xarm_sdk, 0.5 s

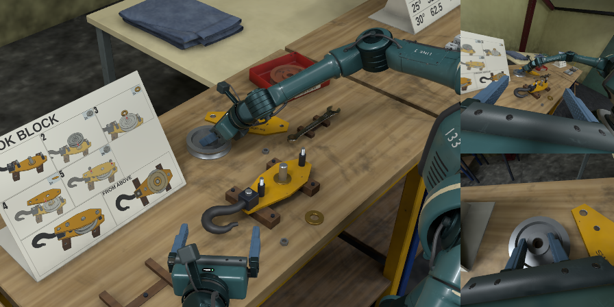R 700 -182 33, 69 -6 -72, -8 -100 1, 42. L 438 320 261, 28 -96 -7, -95 -29 7, 110. Base. Camera 140 946 996, 31 -71 -63, -91 -40 0
right.set_servo_cartesian([700.1, -181.6, 32.9, 178.9, -43.9, -3.7])
right.set_gripper_position(326)
left.set_servo_cartesian([437.8, 319.6, 260.6, 132.9, -84.1, -26.3])
left.set_gripper_position(850)
base.move(0.0, 0.0, 0.0)

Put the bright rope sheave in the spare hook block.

right.set_servo_cartesian([696.2, -180.0, 48.9, 178.6, -43.4, -3.5])
right.set_gripper_position(252)
left.set_servo_cartesian([437.7, 319.5, 260.7, 133.0, -84.1, -26.4])
base.move(0.0, -0.1, 0.0)
